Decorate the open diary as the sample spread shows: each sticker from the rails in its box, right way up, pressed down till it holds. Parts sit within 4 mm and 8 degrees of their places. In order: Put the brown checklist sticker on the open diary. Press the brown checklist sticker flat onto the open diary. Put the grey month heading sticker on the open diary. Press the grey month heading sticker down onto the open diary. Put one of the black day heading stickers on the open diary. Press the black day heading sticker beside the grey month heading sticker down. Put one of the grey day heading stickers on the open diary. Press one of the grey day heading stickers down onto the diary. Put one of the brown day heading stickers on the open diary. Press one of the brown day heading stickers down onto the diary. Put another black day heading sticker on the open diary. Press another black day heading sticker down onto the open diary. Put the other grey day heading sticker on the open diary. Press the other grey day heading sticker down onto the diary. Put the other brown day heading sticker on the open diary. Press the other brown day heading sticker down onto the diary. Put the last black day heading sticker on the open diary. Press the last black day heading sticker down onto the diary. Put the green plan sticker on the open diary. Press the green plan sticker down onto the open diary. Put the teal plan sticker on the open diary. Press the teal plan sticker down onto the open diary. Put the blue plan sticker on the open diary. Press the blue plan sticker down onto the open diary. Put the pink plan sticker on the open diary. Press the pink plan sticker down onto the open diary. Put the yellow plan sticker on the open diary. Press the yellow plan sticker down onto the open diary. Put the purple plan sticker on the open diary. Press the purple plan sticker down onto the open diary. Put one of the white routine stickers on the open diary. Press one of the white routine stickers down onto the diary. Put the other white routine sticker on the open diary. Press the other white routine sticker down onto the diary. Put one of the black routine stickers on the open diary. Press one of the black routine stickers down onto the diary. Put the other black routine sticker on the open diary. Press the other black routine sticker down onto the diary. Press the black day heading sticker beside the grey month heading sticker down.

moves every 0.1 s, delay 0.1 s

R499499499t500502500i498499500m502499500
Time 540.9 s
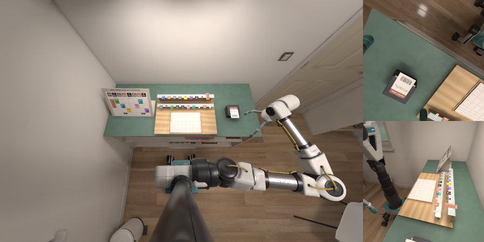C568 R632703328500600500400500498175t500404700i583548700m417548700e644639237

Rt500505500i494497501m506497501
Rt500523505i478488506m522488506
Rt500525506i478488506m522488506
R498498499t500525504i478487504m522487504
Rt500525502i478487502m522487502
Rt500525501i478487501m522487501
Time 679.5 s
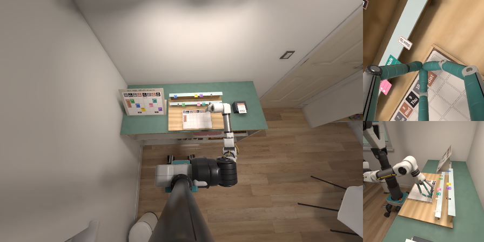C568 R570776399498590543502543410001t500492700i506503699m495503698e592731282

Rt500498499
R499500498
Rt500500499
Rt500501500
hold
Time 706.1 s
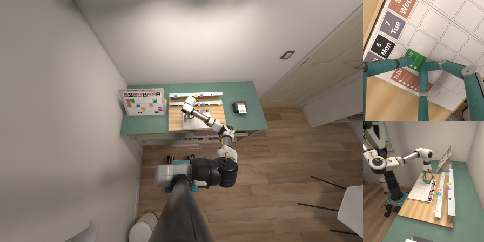C568 R520785377501600494506494400012t500474699i505502698m495502698e583713315

R499507497495500500500
Rt500499501
R499508495
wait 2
R500499495
R502492496t500499500
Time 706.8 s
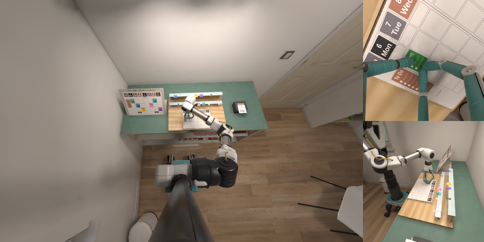C568 R520785378500600490506490401011t500475698i505502698m495502698e581712318

R508489499505500500500
R515489504513500500500t500501500
R520492506520500500500
R522496508523500501500
R522498509524500501500e537507467
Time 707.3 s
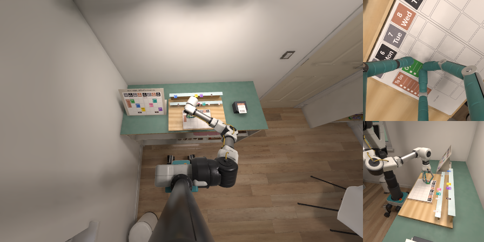C568 R525783379500600504506504400012t500474699i505502698m495502698e588712313

R523498509525501501500
R522498508525501501500
R522498509525501501500
R522500509524500501500
R522500509524500501500
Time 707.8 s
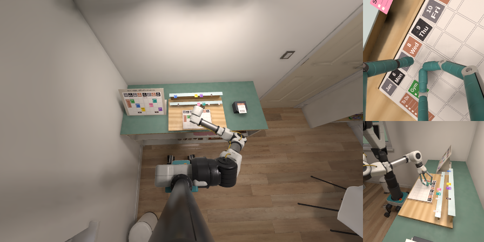C568 R534782386499593537504537407012t500475699i505502698m495502698e602714300

R522501509525500501500
R522500509525500501500
R522501510525500501500
R523501510525500501500
R522502510525500502500
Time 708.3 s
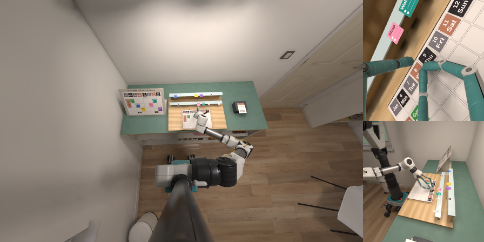C568 R543781393498575566503566425012t500475699i505502698m495502698e611716286

R522502510525500501500
R522501510525500501500
R522502511525500501500e494517464
R522502511525499501500
R521503510525499501500
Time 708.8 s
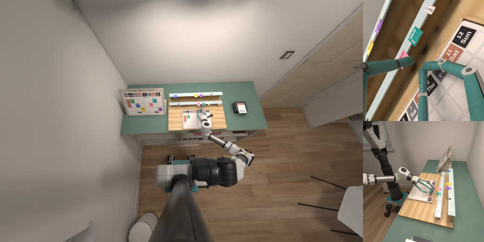C568 R553780399498549587501587451012t500475699i505502698m495502698e612720273

R521504509524500500500
R518505508521500501500
R512503505514499500500
R505500503508499500500
hold
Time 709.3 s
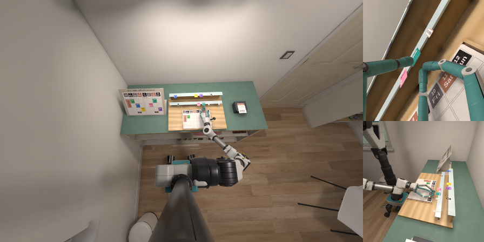C568 R560781404497523597501597477012t500475699i505502698m495502698e606727265

hold
hold
hold
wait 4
R498498505
R498497511
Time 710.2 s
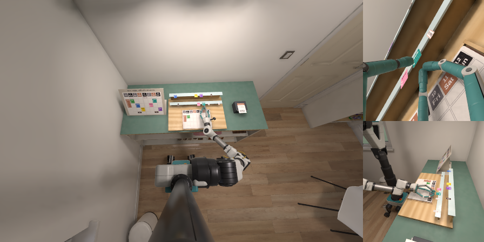C568 R560780404497521598501598479012t500475699i505502698m495502698e606727266

R497497514
R498498513
R498498509
R499496506
hold
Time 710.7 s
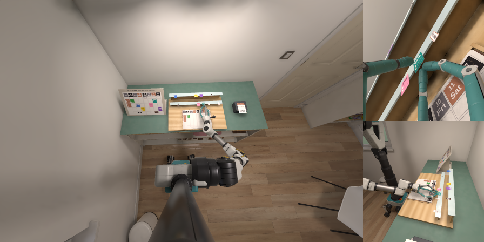C568 R560780409497521598501598479012t500475699i505502698m495502698e604727269

hold
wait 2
Rt500502501
hold
Rt500502501
Rt500503501
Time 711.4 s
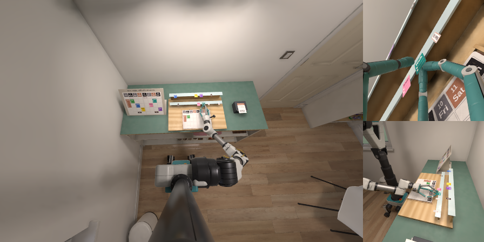C568 R560779410497521598501598479011t500476700i505502698m495502698e604727269

Rt500503501
Rt500504500
Rt500505500
Rt500506499
Rt500505499
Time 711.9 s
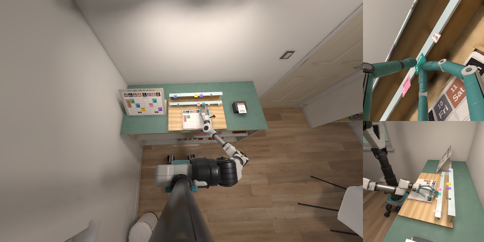C568 R560779410497521598501598479007t500482701i505502698m495502698e604727269

Rt500506499
Rt500505500
Rt500504500
Rt500503499
Rt500505499
Rt500506498
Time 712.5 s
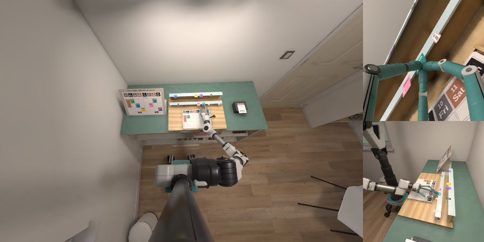C568 R560779410497521598501598479001t500490700i505502698m495502698e604727269

Rt500506498
R499500498t500506498
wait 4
Rt500506498
hold
hold
R499498499
R499495499
R499492498
R499490497499500500500
R500487492496500500500t500503499i498498499
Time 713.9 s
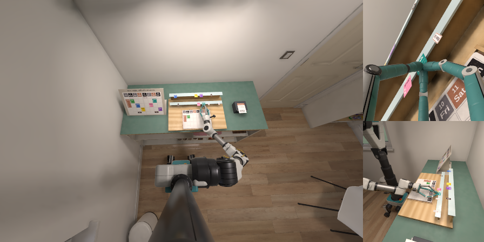C568 R560778410497521598501598479000t500493699i505504699m495504699e605727269

R500485486492500500500t500502499
R500485480486500500500t500501500
R500488475482500499500t500499500
R500492475478500499500t500498500
R500496476477500499500t500498500
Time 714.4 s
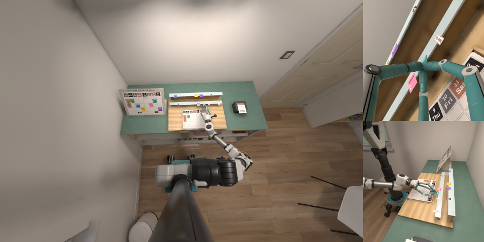C568 R561774404497533594501594467001t500492699i505503699m495503698e611724265

R500499480476500499500
R501501481476500499500
R502501483475500499500t500501500
R502501484475500499500
R502500485474500499500
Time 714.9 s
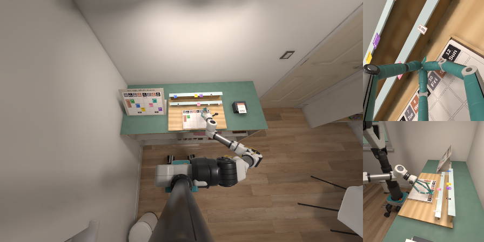C568 R561776395497561579502579439002t500490699i505502698m495503698e621711272

R501501485474500499500t500502500
R501500485475500499500t500503500
R502501485475500499500t500503500
R502501486475500499500t500503499
R501500487477500499500
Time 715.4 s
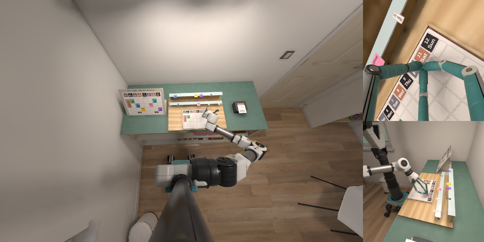C568 R563778388498584554502554416001t500492700i505503698m495503698e624702282

R500500490483500499500
Rt500501498
hold
Rt500500499
Rt500500501
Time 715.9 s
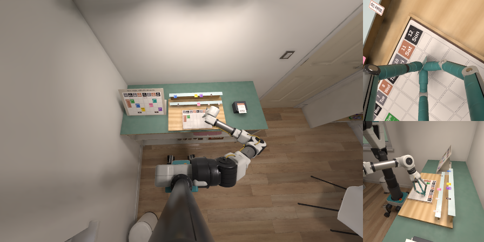C568 R563779383499594534503534406001t500492698i505503698m495503698e623700289

Rt500501501
Rt500497499
Rt500497499
hold
Rt500497499
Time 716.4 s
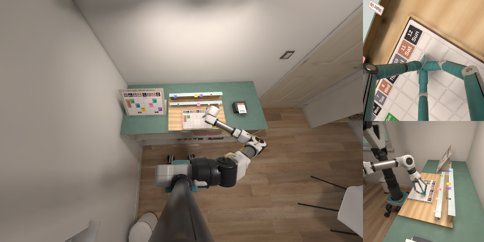C568 R563779383499594534503534406003t500489698i505502698m495502698e623700289

Rt500496500
Rt500495500
Rt500493501
Rt500493501
Rt500493501
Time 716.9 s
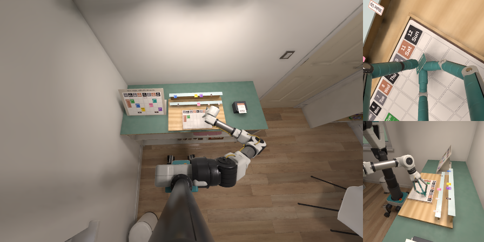C568 R563779383499594534503534406007t500482698i505502698m495502698e623700289

Rt500494501
hold
hold
hold
R498501499497499500500
R498504499494498500500
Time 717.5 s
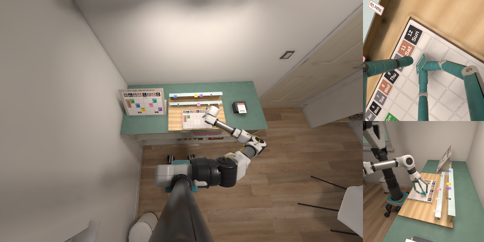C568 R563779383499594534503534406013t500473700i505502698m495502698e623700289

R498507496490498500500
R499509493487499499500
R499507493486500499500
R499505496485500499500
R499502499485500499500
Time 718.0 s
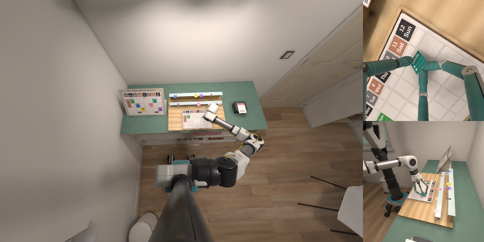C568 R563783381499598521505521402013t500473700i505502698m495502698e620700294

R499503500485500499500
R499503499485500499500
R499503499486500499500
R499504500488500499500
R498505500490500499500
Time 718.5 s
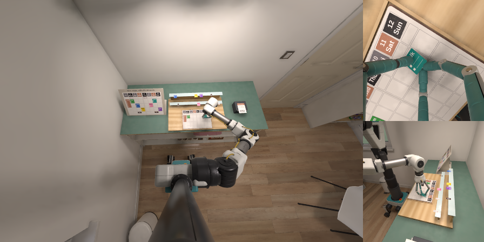C568 R563785379500600501505501400013t500473700i505502698m495502698e613700303

R499507499491500499500i496498499
R498508499493500500500i495497498
R499507497495500500500i497499499
Ri498500499
hold
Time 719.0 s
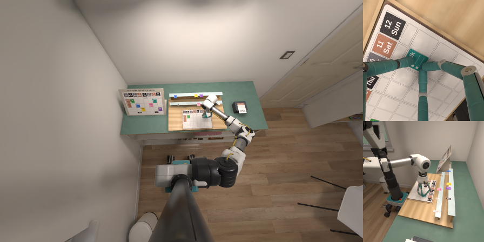C568 R563785380500600490504490401011t500475699i504502698m494502698e609700308

Rt500499501
R499507495
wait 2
R499499495
R496491496
R486484498504500500500
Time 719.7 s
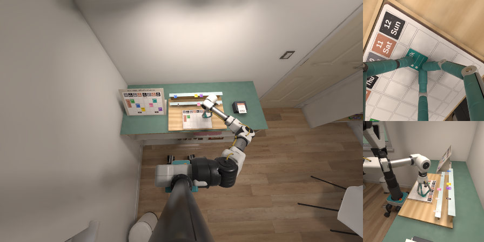C568 R563785379500599490505490401012t500474699i505502698m494502698e609700308

R473479503512500500500t500501500
R463479506518500500500
R458481507521500501500
R456482508523500501500
R456483507523500501500
